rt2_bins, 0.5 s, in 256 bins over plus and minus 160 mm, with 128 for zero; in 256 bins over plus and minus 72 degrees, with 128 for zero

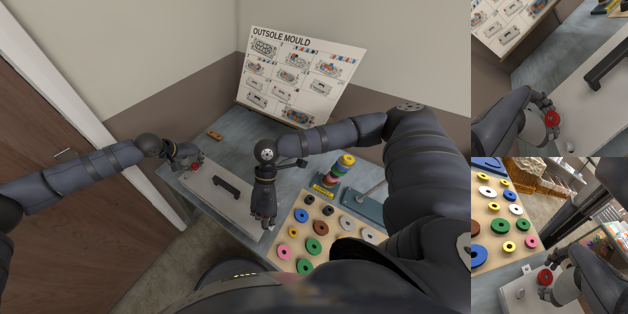R 280 -160 86, 1 0 -100, -96 26 0, 39, tips 15 20 124, 24 74 126, 6 74 125, -10 40 66, -22 40 59. L 535 50 82, 0 0 -100, -52 86 0, 26, tips 15 -26 124, 24 -67 125, 6 -68 125, -10 -40 60, -21 -40 54. Base. Head -14 52. Camera 123 -18 630, 60 -15 -79, -25 -97 0

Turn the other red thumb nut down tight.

0 128 129 128 128 128 196 151 128 128 128 128 128 128 128 128 128 128 128 128 128 127 129 130 128 127 128 128 53 225 128 128 128 128 128 128 128 128 128 128 128 127 128 127 127 128 128 128 128 128
